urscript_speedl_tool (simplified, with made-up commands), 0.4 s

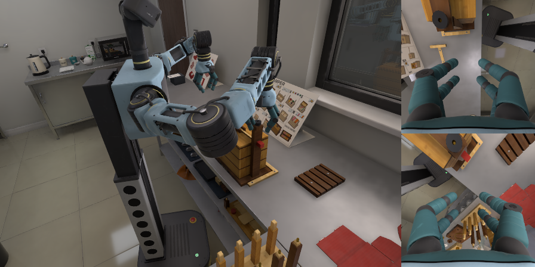R 167 406 654, 0 100 0, 93 0 -37, 38, tips 18 -27 131, 19 27 131, -19 27 131, -19 -27 131. L -8 408 1033, 0 100 0, -92 0 -39, 34, tips 19 25 131, 19 -25 131, -19 -25 131, -19 25 131. Base. Camera 753, -5 54 84, 100 9 0

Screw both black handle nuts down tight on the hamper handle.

halt
